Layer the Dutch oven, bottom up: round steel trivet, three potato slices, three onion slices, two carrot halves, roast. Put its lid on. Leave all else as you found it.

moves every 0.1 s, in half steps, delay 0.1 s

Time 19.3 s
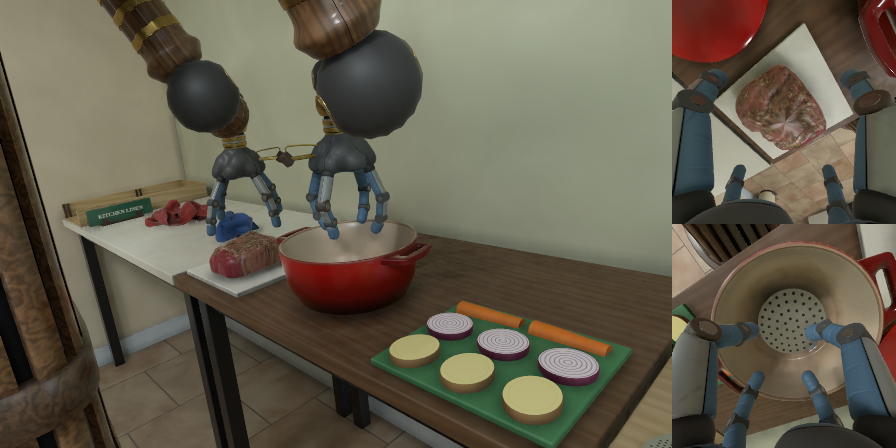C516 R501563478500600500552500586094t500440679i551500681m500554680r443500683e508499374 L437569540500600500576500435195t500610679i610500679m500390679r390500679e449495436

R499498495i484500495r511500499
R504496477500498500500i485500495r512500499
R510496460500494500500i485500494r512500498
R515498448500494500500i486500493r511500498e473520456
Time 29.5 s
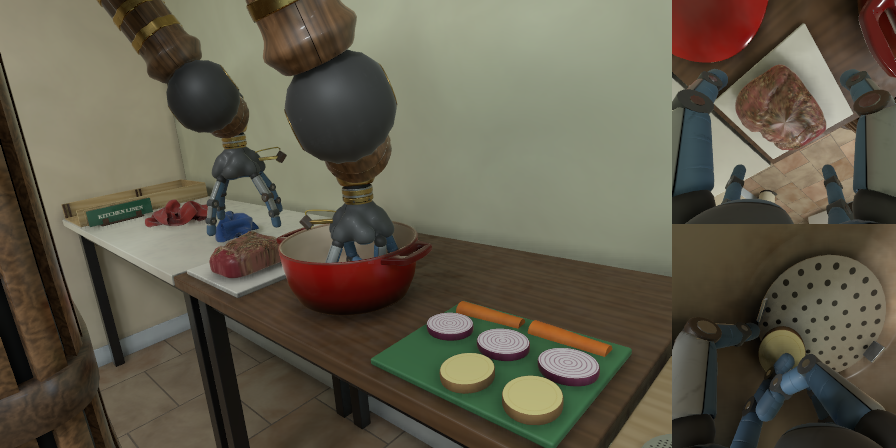C516 R506596469500600500583501556089t500441678i475500614m500549679r507500665e500504367 L437569540500600500576500435195t500610679i610500679m500390679r390500679e449495436

R499480497
R498460496e509498493
R500436493500492500500t500499500e513498489
R503418488500484500500e515496486
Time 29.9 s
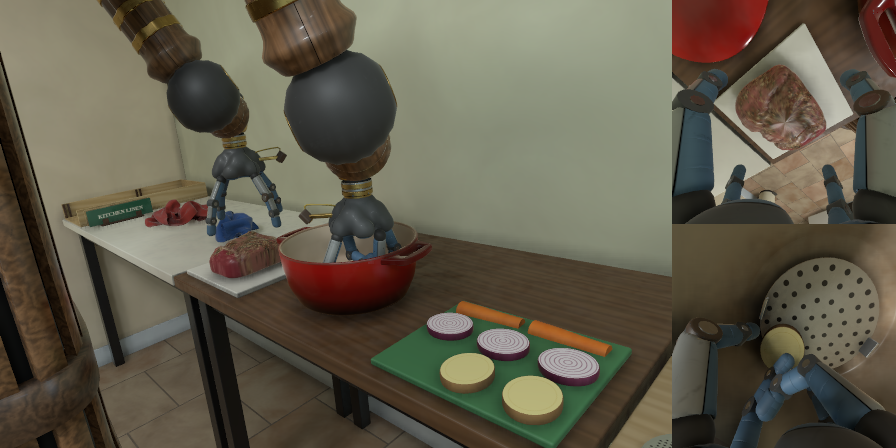C516 R506591469500600500583500556089t500441679i475500614m500549679r507500665e500504366 L437569540500600500576500435195t500610679i610500679m500390679r390500679e449496436

R509410477500480500500e518496478
R513410466500476500500e519496472
R517426452498476499500e533492461
R522444441497476501500e557480452
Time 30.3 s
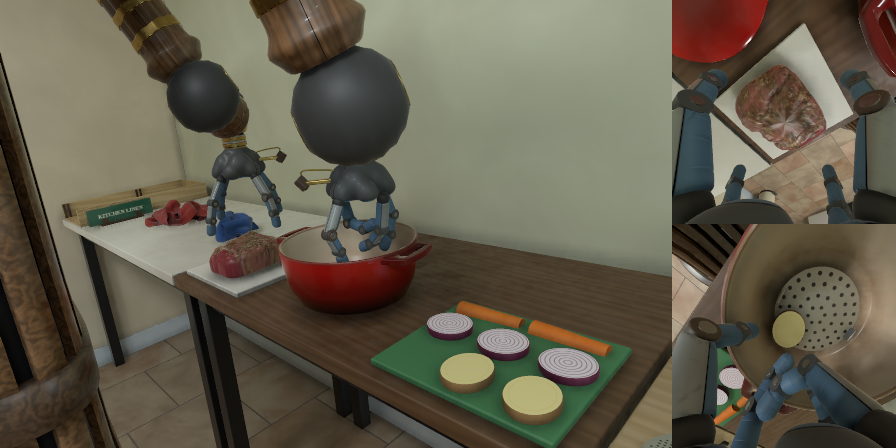C516 R508572464500600501574499568090t500440679i475500614m500549679r506500665e503504359 L437569540500600500576500435195t500610679i610500679m500390679r390500679e449496437

R529464429497476501500e571470440
R533482417497476501500e564470429
R535496411497476501500e550472420
R534506408498476503500
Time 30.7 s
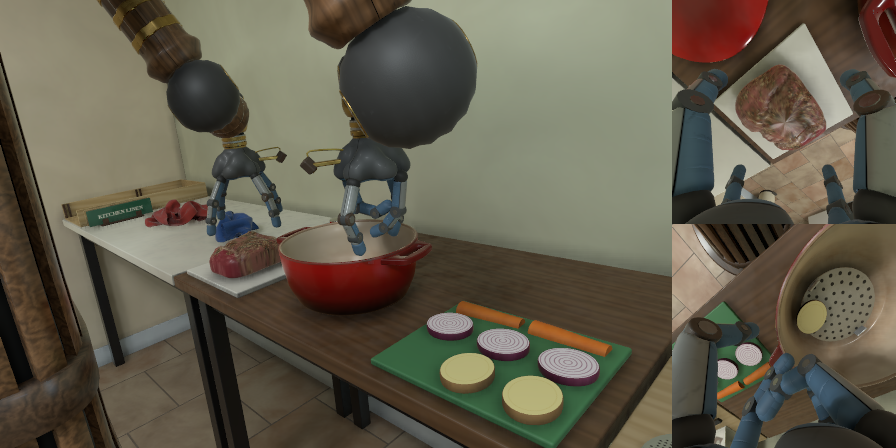C516 R514564449501600501560499580090t500440679i475500614m500549679r506500665e515499345 L437569540500600500576500435195t500610679i610500679m500390679r390500679e449496437

R533516406498474503500
R535524407497472501500
R535532411497474501500
R534538413499474502500
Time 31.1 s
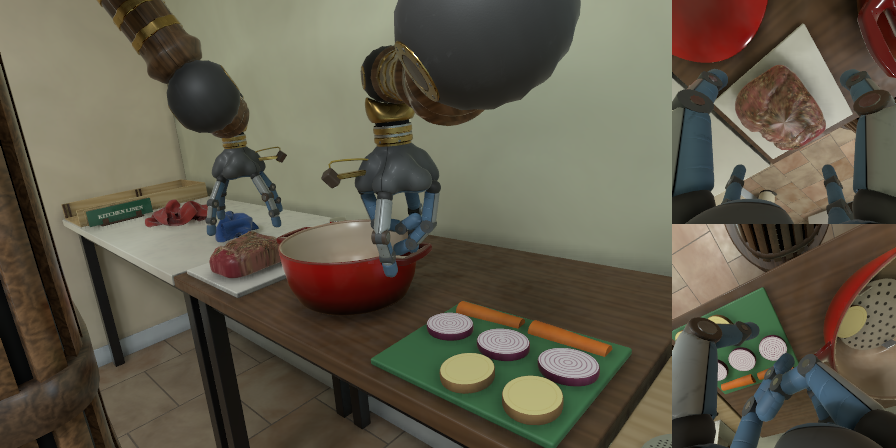C516 R522567429501600500543499590090t500440679i475500614m500549679r506500665e524491325 L437569540500600500576500435195t500610679i610500679m500390679r390500679e449496437

R533542415499474502500
R530546418499474502500
R528548421499476502500
R527548428500476500500
